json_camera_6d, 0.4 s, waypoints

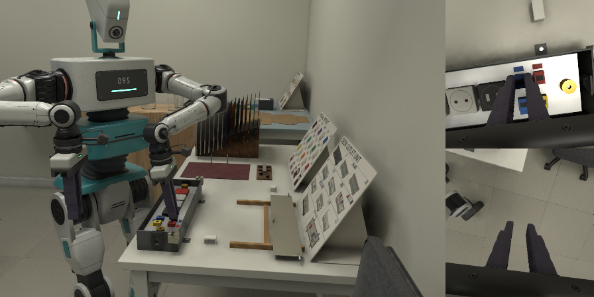R -384 166 1020, -1 97 26, 1 26 -97, 23. L -153 202 1217, 17 96 24, -10 26 -96, 17. Base. Camera 579, 1 -97 -26
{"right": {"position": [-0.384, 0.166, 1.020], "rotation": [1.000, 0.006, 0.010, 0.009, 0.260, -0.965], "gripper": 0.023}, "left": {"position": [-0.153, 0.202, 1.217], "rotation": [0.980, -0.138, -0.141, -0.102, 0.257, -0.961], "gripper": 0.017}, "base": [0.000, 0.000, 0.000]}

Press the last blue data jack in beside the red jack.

{"right": {"position": [-0.384, 0.166, 1.020], "rotation": [1.000, 0.006, 0.011, 0.009, 0.261, -0.965], "gripper": 0.023}, "left": {"position": [-0.153, 0.219, 1.221], "rotation": [0.981, -0.132, -0.141, -0.103, 0.256, -0.961], "gripper": 0.000}, "base": [0.000, 0.000, 0.000]}
